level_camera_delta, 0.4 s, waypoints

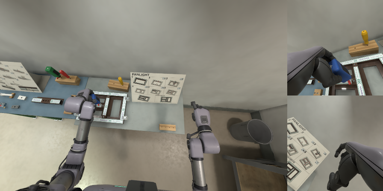R 310 648 162, 10 79 61, -8 -60 80, 31, tips 15 14 110, 24 78 111, 5 43 74, -11 40 66, -27 38 60. L -355 692 247, 1 100 1, 32 0 -95, 36, tips 15 -22 124, 23 -72 126, 5 -73 126, -12 -66 122, -32 -67 109. Base. Camera 944, 0 93 36, 100 0 0

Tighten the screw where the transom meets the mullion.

R500500500500500500499t500500500i500500500m500500500r500500499l500500499 L501505501500500499485t506461485i498526492m500518493r500500500l500500500
